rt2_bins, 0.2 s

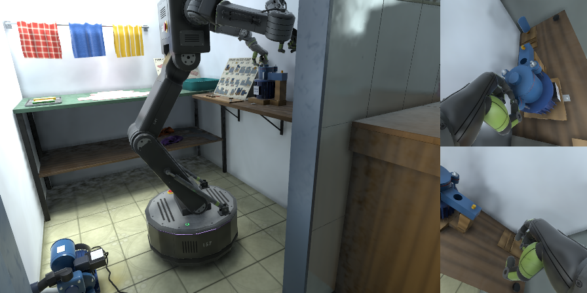R 473 -185 1036, 0 0 -100, 99 13 0, 23, tips 17 21 106, 17 73 107, 6 44 74, -10 40 66, -21 39 60. L 527 161 966, 1 0 -100, -58 81 -1, 2, tips 19 -34 106, 18 -58 107, 7 -45 62, -10 -43 56, -22 -41 51. Base. Camera -329 -1296 1027, 35 88 -32, 93 -38 -3

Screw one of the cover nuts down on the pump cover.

0 128 128 128 128 128 128 192 128 128 128 128 128 128 128 128 128 128 128 128 128 128 128 128 128 128 129 129 148 240 128 133 130 128 124 129 128 128 128 128 128 128 128 128 128 128 128 128
